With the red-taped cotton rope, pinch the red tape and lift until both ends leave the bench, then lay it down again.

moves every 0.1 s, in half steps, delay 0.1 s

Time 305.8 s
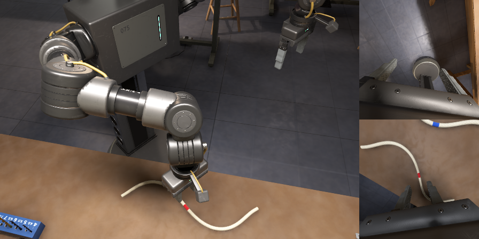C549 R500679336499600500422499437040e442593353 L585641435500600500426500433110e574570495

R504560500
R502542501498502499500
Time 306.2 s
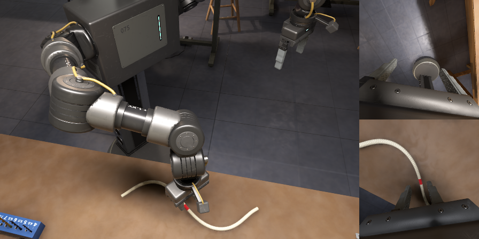C549 R501690336500600500421500439040e444601351 L585641435500600500426500433110e574570495

hold
hold
R495512501
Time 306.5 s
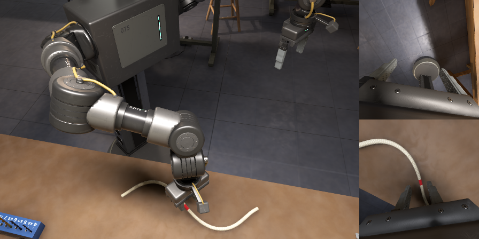C549 R501690336500600500421500439040e444601351 L585641435500600500426500433110e574570495

R490526501503500499500
R493536500
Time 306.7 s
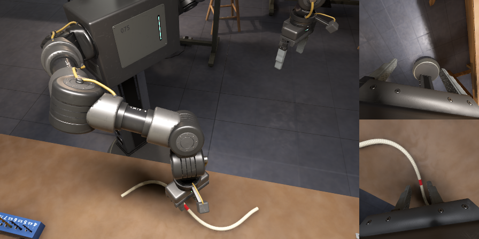C549 R501691336500600499421500439040e444602350 L585641435500600500426500433110e574570495

R498534499
R500526500
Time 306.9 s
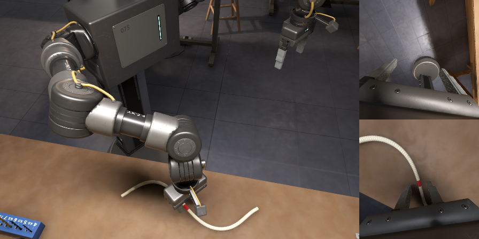C549 R500694336500600500421500439040e443604349 L585641435500600500426500433110e574570495

R499518502
R499508502
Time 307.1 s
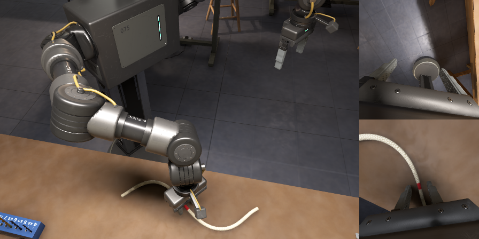C549 R500698336500600501421501439040e444606349 L585641435500600500426500433110e574570495

hold
R500500500
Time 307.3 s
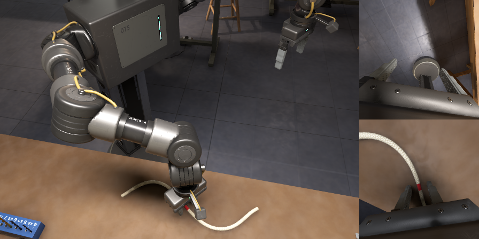C549 R500699336500600501421500439040e444607349 L585641435500600500426500433110e574570495

R500500500500500500460
hold
hold
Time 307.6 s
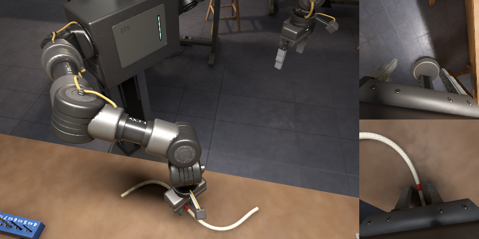C549 R500699336500600501421501439040e444607349 L585641435500600500426500433110e574570495

hold
hold
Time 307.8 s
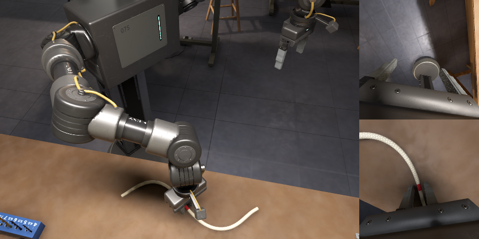C549 R500699336500600501421500439019e444607349 L585641435500600500426500433110e574570495

hold
hold
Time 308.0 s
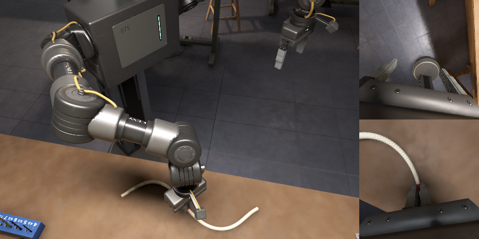C549 R500699336500600501421501439008e444607349 L585641435500600500426500433110e574570495

hold
R500474500
R500446500497498501500
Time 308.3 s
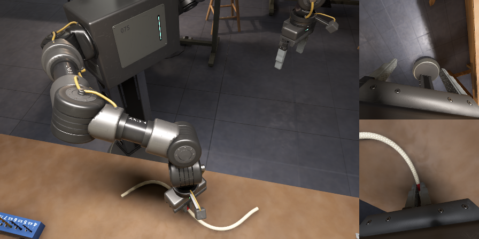C549 R500699336500600501421500439008e444607349 L585641435500600500426500433110e574570495

R500410500e494438515
R499392502
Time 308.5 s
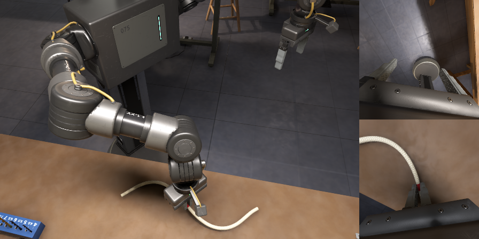C549 R500692336500600500421500438008e443604349 L585641435500600500426500433110e574570495

R500382500
R500382500e498428529
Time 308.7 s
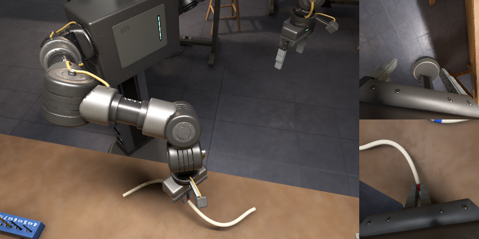C549 R500680336500600499422500438008e442597351 L585641435500600500426500433110e574570495

R500382500e502418540
R500382500e507418548
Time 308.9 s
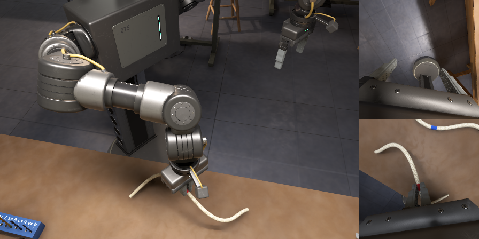C549 R500671336500600499422500438008e442590354 L585641435500600500426500433110e574570495

R502382501e511418557
R500384500e516428557
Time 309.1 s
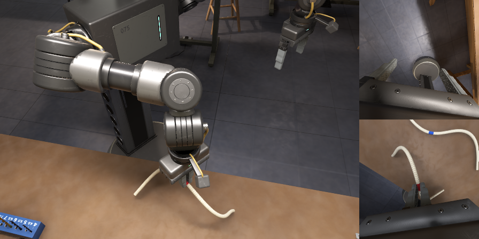C549 R500657336500600500421500438008e442581358 L585641435500600500426500433110e574570495

R500392500e519436559
R500408500e520448558
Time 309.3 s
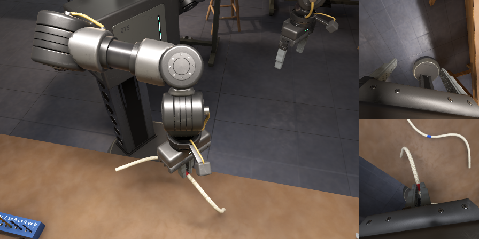C549 R500645336500600500421500438008e443573364 L585641435500600500426500433110e574570495

R500430500e521462549
R500448500e519476536
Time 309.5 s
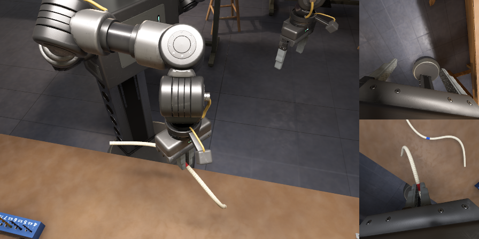C549 R500636336500600500421500438008e445568370 L585641435500600500426500433110e574570495

R500474500
hold
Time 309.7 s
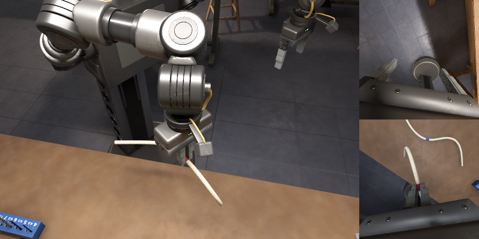C549 R500632336500600499421500438008e447565374 L585641435500600500426500433110e574570495

hold
hold
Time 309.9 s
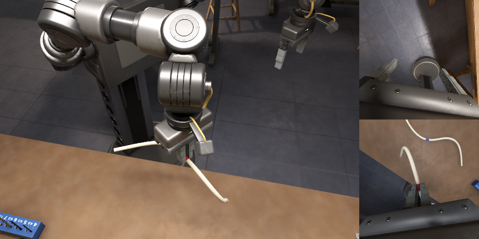C549 R500631336500600499421499438008e448565375 L585641435500600500426500433110e574570495

hold
hold
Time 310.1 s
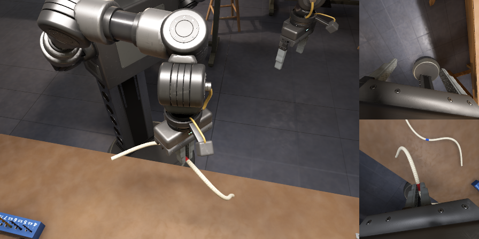C549 R500631336500600499421499438008e448565375 L585641435500600500426500433110e574570495

R500498500
hold
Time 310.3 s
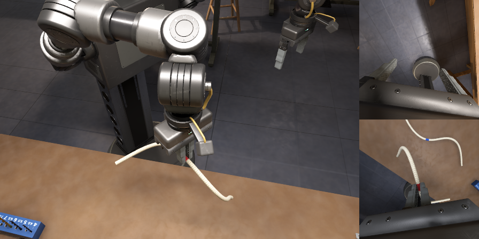C549 R500631336500600499421499438008e448565375 L585641435500600500426500433110e574570495

hold
hold
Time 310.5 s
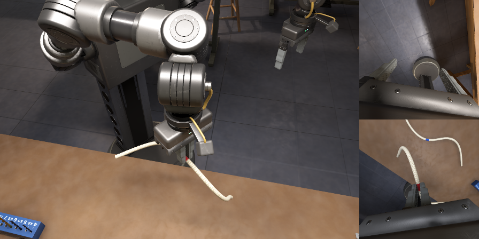C549 R500631336500600499421500438008e448565375 L585641435500600500426500433110e574570495

hold
hold
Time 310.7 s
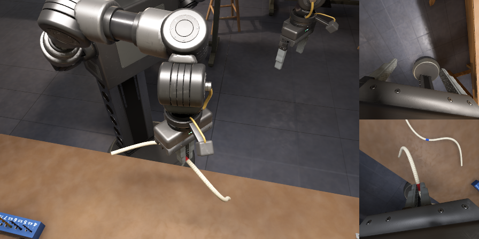C549 R500631336500600499421500438008e448565375 L585641435500600500426500433110e574570495

hold
hold
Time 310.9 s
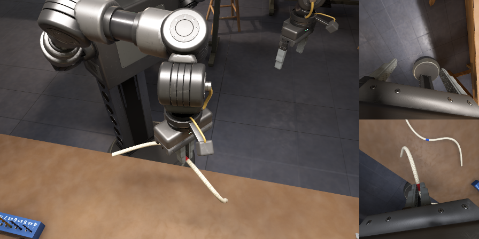C549 R500631336500600499421499438008e448565375 L585641435500600500426500433110e574570495

R499526502
R499554502503502499500
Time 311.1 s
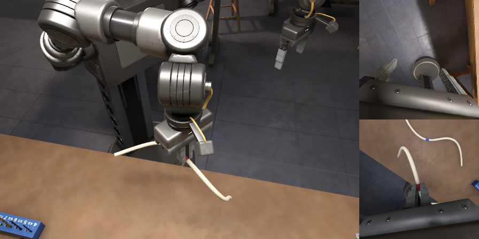C549 R500631336500600499421499438008e448565375 L585641435500600500426500433110e574570495

R498586499
R499604497
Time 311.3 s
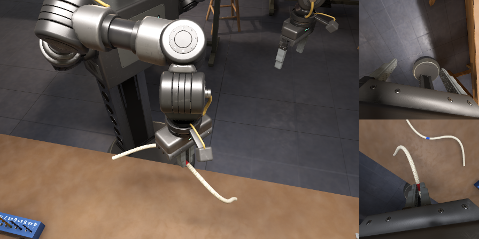C549 R500638336500600500421500439008e446567371 L585641435500600500426500433110e574570495

R500616500e480552447
R500616500e487554454
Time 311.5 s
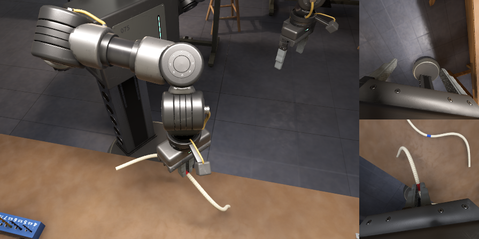C549 R500650336500600501421500439008e444572366 L585641435500600500426500433110e574570495

R501614503e492566454
R499614502e495578453
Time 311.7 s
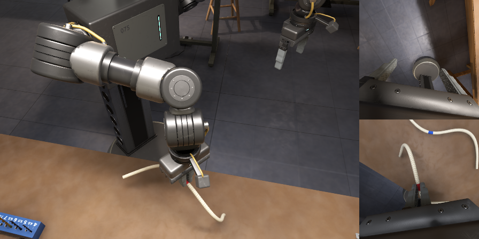C549 R500661336500600501421500439008e443577361 L585641435500600500426500433110e574570495

R499612502e498578460
R500606500e499578465
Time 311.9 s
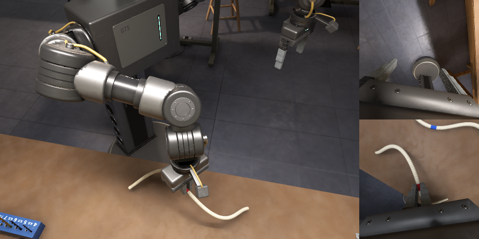C549 R500673336500600501421500439008e443585356 L585641435500600500426500433110e574570495

R500594500e504572472
R500584500
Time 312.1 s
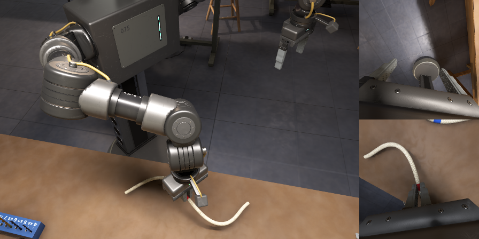C549 R500681336500600501421500439008e443593353 L585641435500600500426500433110e574570495

R500568500
R499554502
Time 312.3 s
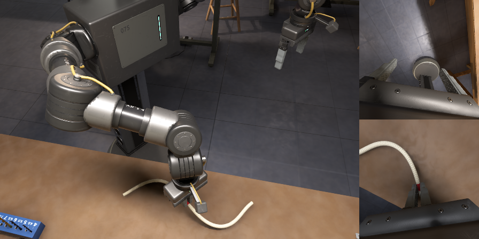C549 R500692336500600501421500439008e443599351 L585641435500600500426500433110e574570495

R500534500e500534491
R500522500e500528493
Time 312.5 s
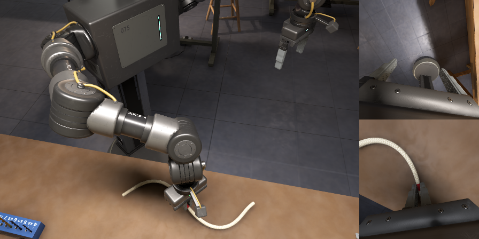C549 R500697336500600501421500439008e444603350 L585641435500600500426500433110e574570495

hold
hold
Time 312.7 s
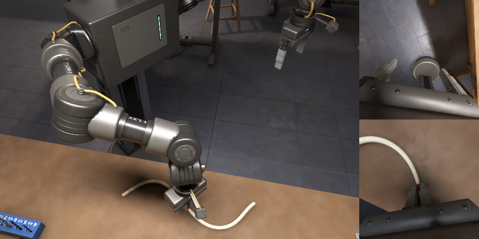C549 R500698336500600501421501439008e444607349 L585641435500600500426500433110e574570495

hold
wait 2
R500500500500500500522
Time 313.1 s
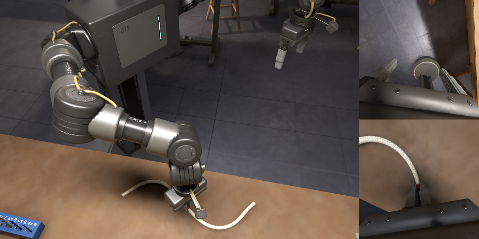C549 R500698336500600501421500439008e444607349 L585641435500600500426500433110e574570495

hold
hold
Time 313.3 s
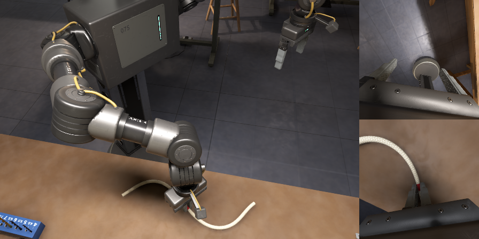C549 R500699336500600501421500439012e444607349 L585641435500600500426500433110e574570495

hold
hold
